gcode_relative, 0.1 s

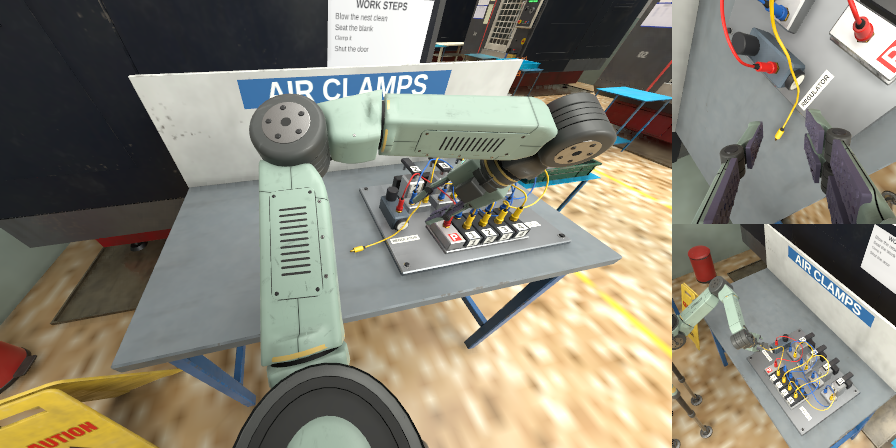R 614 -240 169, 42 36 -83, -58 -60 -55, 42. Base. Head -4 44. Camera 238 -6 491, 72 -5 -69, -7 -100 0

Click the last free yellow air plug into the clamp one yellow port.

G91 G1 X5.8 Y12.3 Z-5.0 A0.9 B6.3 C-3.1 S44.7
